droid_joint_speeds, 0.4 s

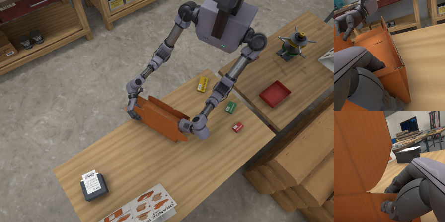R joints 20 14 78 73 -45 -4, 648 -206 863, 26 82 -51, 95 -14 27, 0, tips 15 40 123, 21 52 126, 5 50 125, -11 48 122, -28 46 108. L joints 35 -9 68 39 -107 -65, 520 66 825, -28 -10 -96, -7 99 -9, 16, tips 18 -23 127, 21 -53 120, 5 -55 119, -12 -56 116, -30 -58 112. Torso joints 440. Base. Camera 1096 181 2190, -40 -18 -90, -50 87 5

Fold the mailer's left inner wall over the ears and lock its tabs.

[0.02, 0.00, -0.02, 0.01, 0.00, -0.01, 1.00, 0.000, 0.000, 0.000, 0.000, 0.000, 0.000, 0.000, 0.000, 0.000, 0.000, 0.000, 0.000, 0.000, 0.000, 0.000, 0.03, 0.00, 0.02, 0.01, -0.03, 0.04, 1.00, 0.003, -0.018, -0.014, 0.000, 0.003, -0.002, 0.000, 0.000, 0.000, 0.000, 0.003, -0.004, 0.000, 0.000, 0.000, 0.001, 0.000, 0.000, 0.000]
